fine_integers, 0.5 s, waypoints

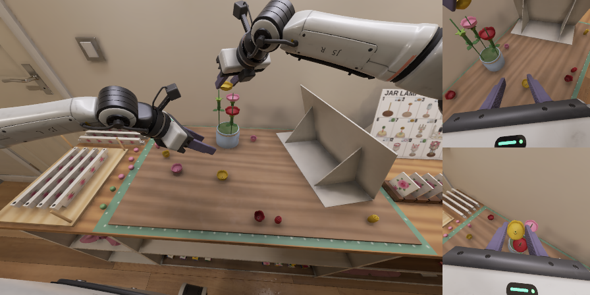R 674 75 324, 65 40 -65, 52 -85 0, 47. L 495 116 192, 49 -47 -74, -70 -72 0, 60. Base. Camera 151 12 519, 71 11 -69, 15 -99 0
67364,7489,32429,-25624,-7160,-11813,4705,49461,11606,19184,25001,-10145,9788,6010,0,0,0

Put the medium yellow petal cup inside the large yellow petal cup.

72081,10781,31984,-25941,-6480,-12131,4126,48554,7882,9439,24979,-10763,9113,6010,-9,2,-1
